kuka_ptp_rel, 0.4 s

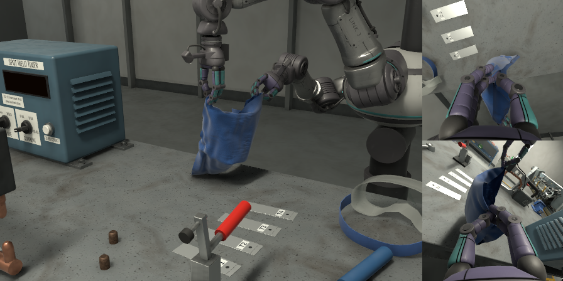R joints 59 -15 119 95 -131 -48 55, 253 255 1038, 8 97 -24, 75 9 65, 0, tips 0 -2 96, 8 1 98, -8 -1 96. L joints 162 17 -45 81 0 -73 115, 256 438 1071, 1 3 -100, 96 -29 0, 0, tips 0 4 97, 8 -4 98, -8 1 98. Torso joints 289. Camera -191 1132 1272, 51 -79 -33, -84 -54 -2

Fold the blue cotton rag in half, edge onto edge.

R: PTP_REL {A1 14.61, A2 -3.33, A3 0.39, A4 -3.46, A5 6.30, A6 -3.06, A7 22.26}
R: GRIP(0.4)
R: SET_thumb({thumb_x 0.0, thumb_y 1.0, thumb_z 0.0})
R: SET_index({index_x 0.0, index_y -1.1, index_z -1.1})
R: SET_middle({middle_x 0.0, middle_y -2.0, middle_z -0.6})
L: PTP_REL {A1 -2.61, A2 -1.22, A3 -7.42, A4 -9.26, A5 4.39, A6 -6.75, A7 -2.15}
